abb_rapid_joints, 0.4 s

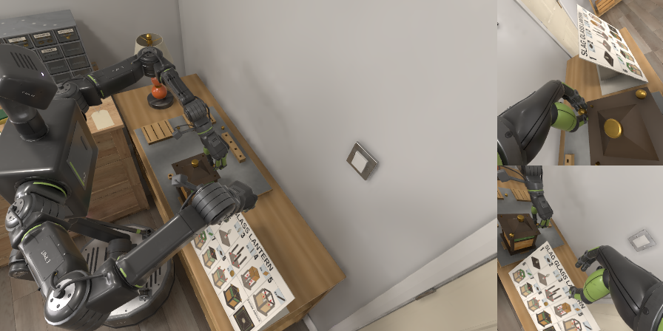R joints 121 55 -99 82 -61 74 159, 523 -262 432, 0 1 -100, 65 76 0, 41, tips 15 19 124, 24 75 126, 6 75 125, -10 41 66, -22 39 59. L joints 95 37 -98 102 82 -49 18, 507 51 226, 0 1 -100, -64 77 1, 8, tips 16 -34 124, 24 -56 125, 6 -59 126, -10 -41 59, -21 -38 55. Torso joints 430. Base. Camera 443 -654 1130, 17 60 -78, 98 -17 8
T_ROB_R: MoveAbsJ [120.9,54.7,-98.7,82.1,-61.0,74.0,159.4], vmax, fine, tool0;
T_ROB_R: g_MoveTo 41.0;
T_ROB_R: Set_thumb [15.0,18.7,124.3];
T_ROB_R: Set_index [24.1,74.7,125.6];
T_ROB_R: Set_middle [6.2,74.8,125.1];
T_ROB_R: Set_ring [-9.8,40.7,65.5];
T_ROB_R: Set_little [-21.7,39.2,59.2];
T_ROB_L: MoveAbsJ [95.2,37.2,-97.9,101.9,81.7,-49.1,18.3], vmax, fine, tool0;
T_ROB_L: g_MoveTo 8.3;
T_ROB_L: Set_thumb [15.8,-34.1,124.3];
T_ROB_L: Set_index [23.8,-55.8,125.1];
T_ROB_L: Set_middle [5.7,-58.9,126.1];
T_ROB_L: Set_ring [-9.6,-40.6,59.1];
T_ROB_L: Set_little [-20.5,-38.3,54.6];
Set_torso [430.5];
Set_base [0.0,0.0,0.0];

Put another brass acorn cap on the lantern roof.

T_ROB_R: MoveAbsJ [120.9,54.9,-98.7,82.3,-61.1,73.8,159.5], vmax, fine, tool0;
T_ROB_R: g_MoveTo 41.4;
T_ROB_R: Set_thumb [14.5,18.9,124.3];
T_ROB_R: Set_index [24.2,75.4,125.6];
T_ROB_R: Set_ring [-9.8,40.7,65.6];
T_ROB_R: Set_little [-21.1,39.3,58.4];
T_ROB_L: MoveAbsJ [93.5,34.8,-97.3,100.3,82.6,-47.8,14.3], vmax, fine, tool0;
T_ROB_L: g_MoveTo 0.0;
T_ROB_L: Set_thumb [16.2,-44.5,121.2];
T_ROB_L: Set_index [22.7,-51.4,123.6];
T_ROB_L: Set_middle [5.7,-53.5,123.9];
T_ROB_L: Set_ring [-9.9,-40.0,59.3];
T_ROB_L: Set_little [-19.9,-38.1,54.8];
Set_torso [431.9];
Set_base [0.0,-0.1,0.0];
